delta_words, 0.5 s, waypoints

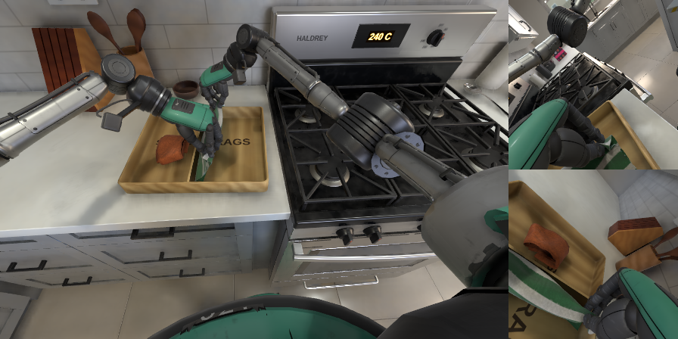R -113 370 553, -4 99 16, -99 -6 10, 0, tips 14 38 124, 20 53 126, 4 52 125, -12 47 122, -28 49 109. L -102 356 341, 19 98 0, -98 19 5, 0, tips 15 -37 126, 23 -50 125, 5 -49 127, -12 -47 121, -27 -49 109. Base. Camera 1386, 1 78 63, 100 -1 0

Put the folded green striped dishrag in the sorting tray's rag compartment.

R right 61 down 46 away 1 tipaway 3 ccw 6 tipright 14t502518493i499488495m500494497r500500500l500501500 L right 73 down 56 away 1 ccw 10 tipright 9t501477492i497511496m500507496r500500500l500500500 B500500500
